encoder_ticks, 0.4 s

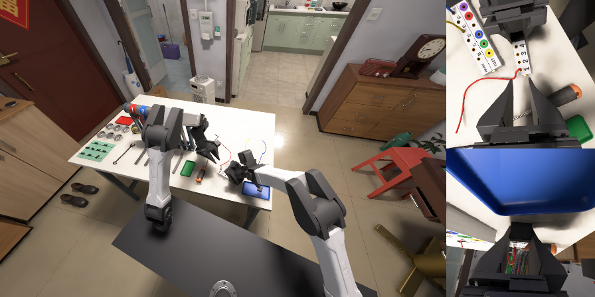R joints 48 49 89 4 69 -25, 386 134 15, 10 66 -74, -99 16 0, 30. L joints -8 36 95 61 64 65, 410 236 99, -12 -46 -88, -97 24 0, 25. Camera 23 30 740, 57 25 -78, 40 -92 0
2599,2608,3061,2099,2831,1760,30,1960,2452,3131,2740,2776,2793,25

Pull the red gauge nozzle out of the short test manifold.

2599,2608,3061,2099,2831,1760,20,1960,2457,3159,2707,2776,2793,13
